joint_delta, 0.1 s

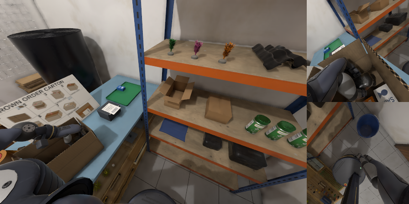R joints 56 123 -124 123 117 -30 51, 90 -381 811, 3 88 -47, 6 -47 -88, 30, tips 56 104 74, 27 144 97, 4 153 102, -18 145 97, -40 122 85. L joints 81 122 -111 117 118 -35 -44, 267 472 869, -6 -17 -98, -95 32 0, 37, tips 15 -7 125, 20 -58 126, 4 -59 125, -13 -58 122, -28 -57 109. Torso joints 687. Base. Head 17 43. Camera 129 25 1404, 70 22 -68, 30 -96 0

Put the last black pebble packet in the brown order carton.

R501500499499501500499499t500500501m500500500l500500500 L510484460486502529480485t499472497i500515494m499504499r501506497l500502499 B500500500 E500500
